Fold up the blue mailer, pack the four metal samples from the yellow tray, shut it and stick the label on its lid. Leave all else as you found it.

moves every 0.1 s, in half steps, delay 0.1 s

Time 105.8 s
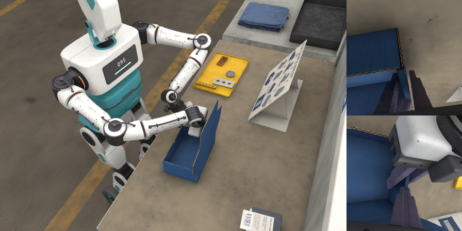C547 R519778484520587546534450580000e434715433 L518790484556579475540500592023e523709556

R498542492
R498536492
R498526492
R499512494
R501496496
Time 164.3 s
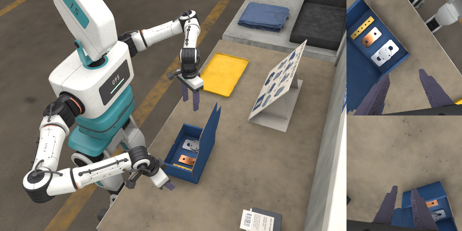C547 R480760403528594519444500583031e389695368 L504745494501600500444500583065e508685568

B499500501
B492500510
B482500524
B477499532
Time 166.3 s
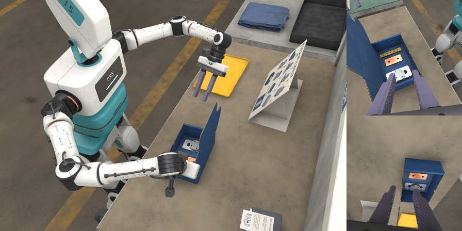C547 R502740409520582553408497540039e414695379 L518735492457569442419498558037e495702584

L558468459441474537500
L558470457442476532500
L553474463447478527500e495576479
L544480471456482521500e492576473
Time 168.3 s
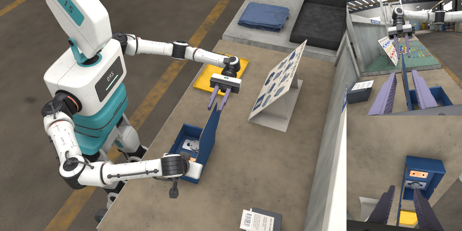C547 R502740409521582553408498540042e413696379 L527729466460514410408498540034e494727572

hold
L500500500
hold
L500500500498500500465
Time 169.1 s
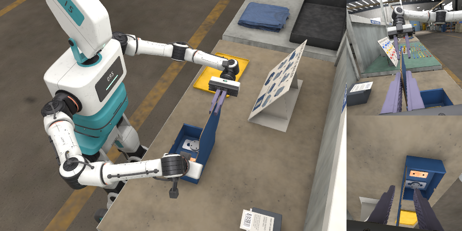C547 R502740409521582553408498540042e413696379 L526730465460514409408499540001e494727572

hold
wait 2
L499500502496500493500
L495500503494500485500
L493500504490500474500
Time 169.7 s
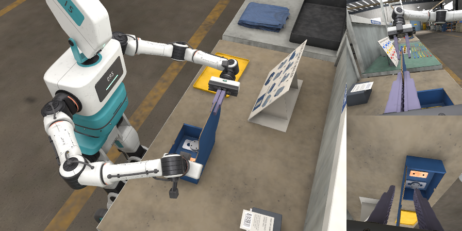C547 R502740409521582553408498540042e413696379 L526730465461514409408504540001e494728573

L489502505485500464500
L487504505481500455500
L485506508477500446500
L485510508473500439500e480526527
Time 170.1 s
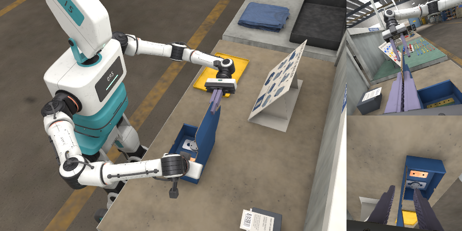C547 R502740409521582553408498540042e413696379 L522730466465513407415538537001e490733578

L485514508472500433500
L485518508469500429500
L485520508468500425500
L489524505467500424500
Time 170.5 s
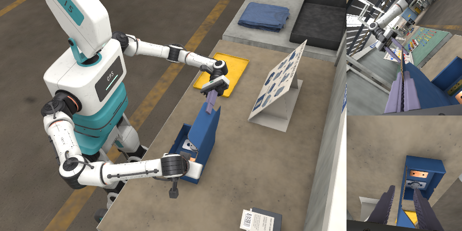C547 R502740409521582554408498540042e413695379 L519733468470509405442578525001e484741583

L493526504467500424500
L496526501468502425500e475540490
L498526500468502427500e479536482
L500524500471500431500e482534476
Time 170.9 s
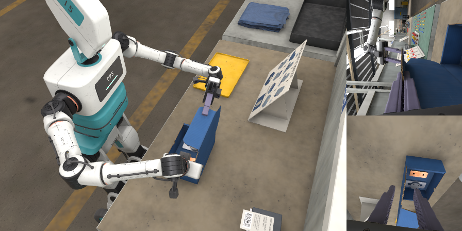C547 R502740409521582553408498540042e413696379 L518739468473500404502600499001e479750581

L504522499473500439500e485528471
L505518497478500450500
L503514497483500463500
hold
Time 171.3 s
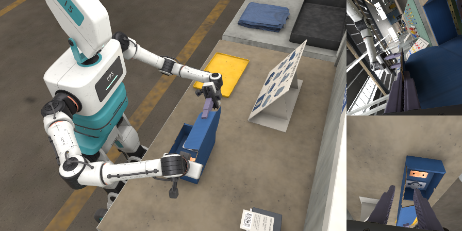C547 R502740409521582553408498540042e413695379 L518743468472494404539590483001e476755576

L500500500501500504500
L498492500513500530500
L496484501522500550500
L496478501528500563500
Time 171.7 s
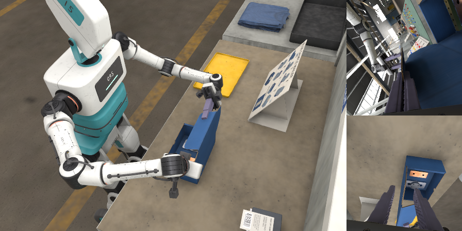C547 R502740409521582553408498540042e413696379 L518742468472496404526596489001e477753578

R500500498 L498476500529500569500e521464528
L501478498528500567500e524460523
L503480497524500558500
L502490500514500534500
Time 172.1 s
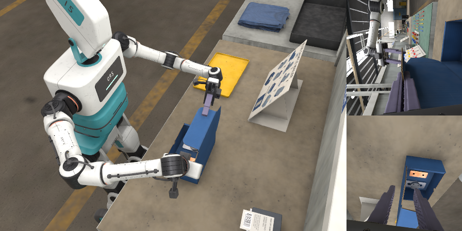C547 R502740409521582553408498540042e413696379 L518737468473504404476597510001e482745583

L500496500505500511500
L500500500
hold
L500500500500500500538
hold
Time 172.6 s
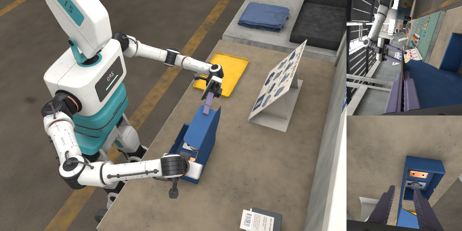C547 R502740409521582553408498540042e413696379 L518736468472505404467593515001e482744583

hold
hold
hold
hold
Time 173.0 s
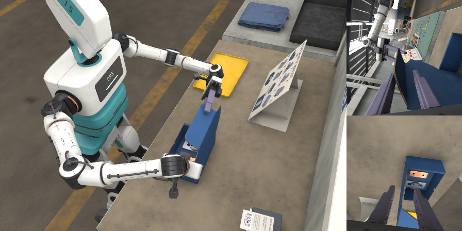C547 R502740409521582553408498540042e413696379 L518736468472505404467593515039e482744583

hold
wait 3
L501500504
L510498533501500504500
L521494563503502503500
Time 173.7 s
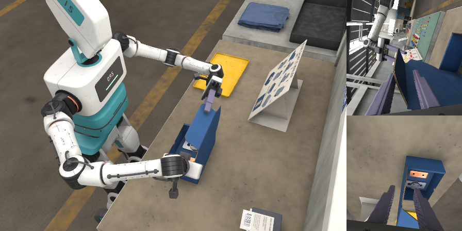C547 R502740409521582554408498540042e413696379 L519736471472505404466593515039e482744585

L524492572500506492500
L524492564496512476500
L519494545493520454500
L517496529490524434500
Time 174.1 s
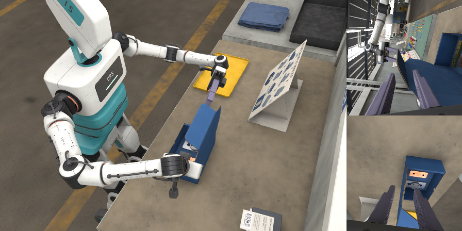C547 R502740409521582553408498540042e413696379 L524734486464510407492599514039e484740586

L515498521489526429500
L517498521487528429500e532460463
L517498519487528427500
L517500521489526427500
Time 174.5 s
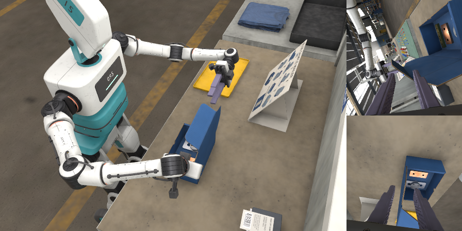C547 R502740409521582553408498540042e413695379 L528733490454524414547588500039e491732578

L517500521489526427500
L519500520487528427500
L521502520489528429500
L524502521489526429500
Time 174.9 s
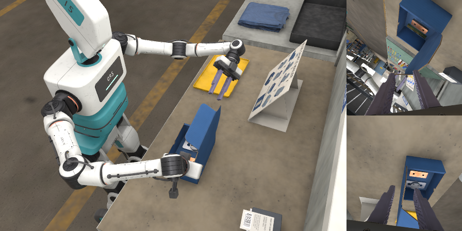C547 R502740409521582553408498540042e413695379 L533734495455541421584550479039e494725574

L523500519489526429500
L523500517491526430500e503476514
L519510504508522438500
L516522488527516450500
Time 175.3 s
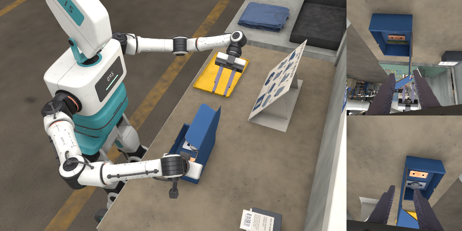C547 R502740409521582553408498540042e413695379 L537735497464558427592510463039e496719575

L508528473541510463500
L504528472545504475500
L502518483530500487500
hold
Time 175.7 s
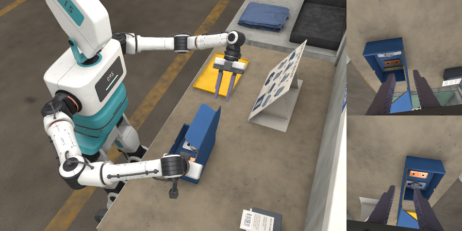C547 R502740409521582553408498540042e413695379 L538740492475582448591502459039e498713568

hold
hold
R503518512500500498500 L493518489498500499500
R506538525497500497500e497510497 L487536479
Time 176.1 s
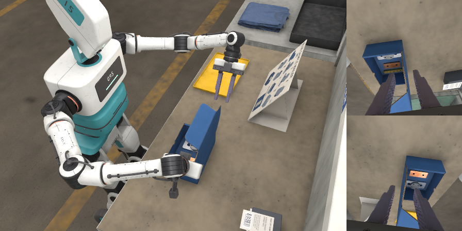C547 R502741410522582553408499540042e413696378 L538741492476582448591501460039e498714568

R509546531e496508499 L486544475500498498500
R511542530500502498500 L487544472
R511542528 L490544474
R512540526 L490540474
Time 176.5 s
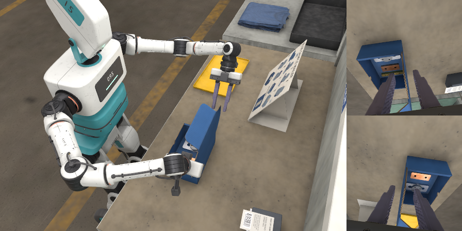C547 R504751417523582552408500540042e414699379 L535751486477582447592500460039e497720568

R511536522 L491536478
R509530519 L491528481
R504516509 L495514489
hold
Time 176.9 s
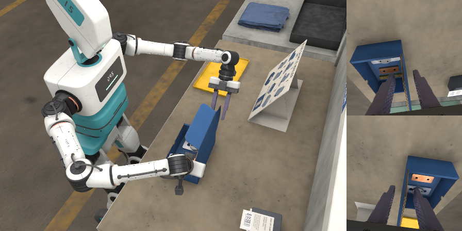C547 R506757420523582552408500540042e416702380 L533757482477582447592500460039e496724566

hold
L500500502
hold
hold
L500500502
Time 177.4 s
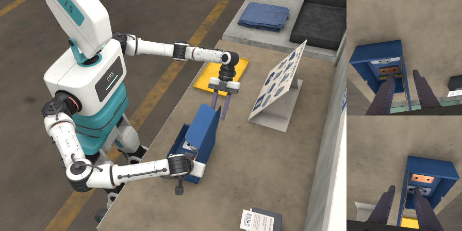C547 R506757420523582552408500540042e416702379 L533757482477582447592500460039e496724567

hold
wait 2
R500500500500500500460 L500500500500500500460
hold
hold
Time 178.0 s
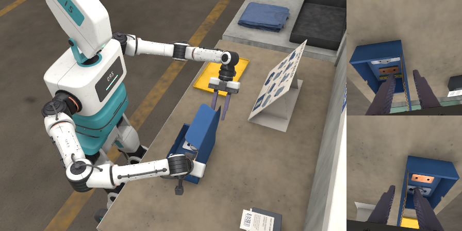C547 R506757420523582552408500540033e416702379 L533757482477582447592500460039e496724567

hold
hold
hold
hold
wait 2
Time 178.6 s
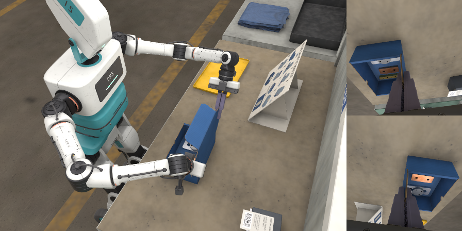C547 R506757420523582552408500540002e416702380 L533757482477582447592500460001e496724567

hold
L500500498
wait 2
R498500500500508498500 L498500499500492500500
R497500503500516498500 L496500499500484500500
R495500503500528500500 L494500499500472500500e490512537
R495500505500538500500 L492500500500462500500
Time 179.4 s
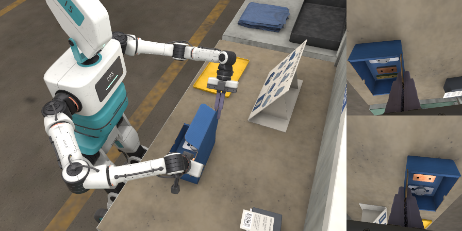C547 R505757421532582548416500555002e411701377 L532757482486582444597500476001e495726572

R493500506500548500500 L489500498500452500500
R494502508500554500500e459478485 L489500498500444502500
R494502508500560502500 L487500497500440502500
R492502510500562502500 L487500497500438502500
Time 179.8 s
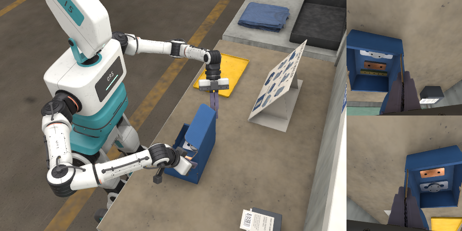C547 R504757422547582533442501581002e402697374 L530757482508581443599499513001e491730582

R495502512500562502500 L488500495500436502500
R497502511500562502500e520496507 L488500493500436502500
R497502513500566502500e535518510 L490500492500434502500
R499502515500572502500e561518522 L489500490500430502500
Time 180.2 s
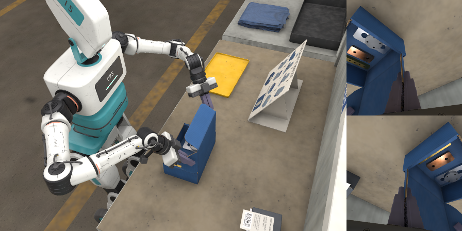C547 R503757425558581507488500599002e404696375 L528757481534581453581500559001e490731581

R503502514500572502500e581500538 L491500488500426502500
R505502513500570502500 L493500487501428504500
R505502511500564502500 L495500489500436502500
R504502509500552500500 L496502491500448502500
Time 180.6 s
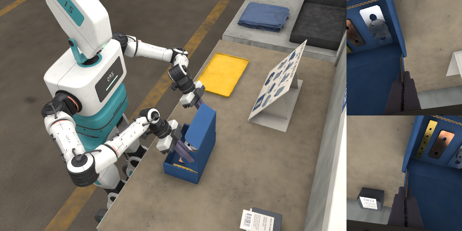C547 R503757428552582474545500589002e422696384 L526757479555581480535500594001e493733562

R504502507500536500500 L497502495500466502500
R503502503500514500500 L500502498500488502500
R500502498500488500500 L500502502500512502500
R498504492500460500500 L502502508500538502500
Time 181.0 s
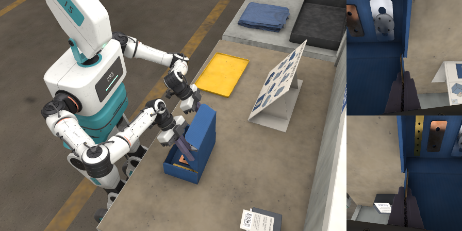C547 R503757428550582471551500586002e426696387 L526757478556581483529500596001e493733558

R497504488500442500500 L504502509500558502500
R497504488500432502500e416502448 L507502511500568502500e493488592
R499504488499434502500e422502457 L507502511500566502500
R500504490498444500500e442504473 L506502509500554500500
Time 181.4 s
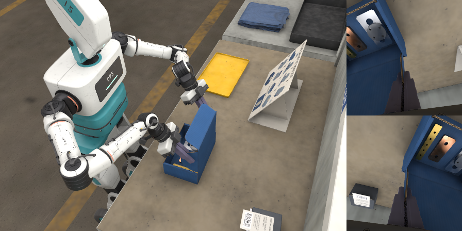C547 R503757425558582501499500600002e409697376 L527757481538582457574500567001e491731577

R500504492500460500500 L505502505500538500500
R501502496500480500500 L502502501500518500500
hold
hold
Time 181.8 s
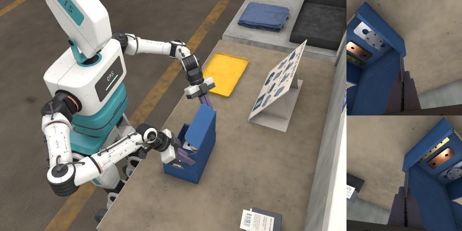C547 R503757425557581509485500599002e404698374 L528757481533581452582500557001e490730582

R502502500500500500540 L500502500500500502540
R502502500500500500540 L500502500500500502540
R502502500500502500540 L500502500500500500540
R502502500500502500540 L500502500500500500540
R502502500498500500540 L502500500500500502540
R500500500498500500531 L502498500500500502531
